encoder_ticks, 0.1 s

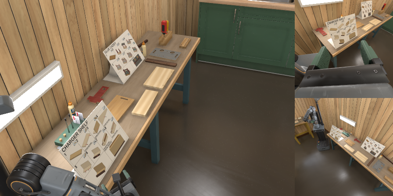R joints 48 -19 144 58 109 30, 259 8 428, 23 95 -22, 95 -16 27, 80. Torso joints 561. Base. Camera -11 -594 1305, 46 64 -61, 79 -61 -5
2589,1836,3682,2713,3285,2385,80,561,0,0,2048

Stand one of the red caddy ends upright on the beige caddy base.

2496,1832,3686,2718,3270,2341,80,561,0,0,2048
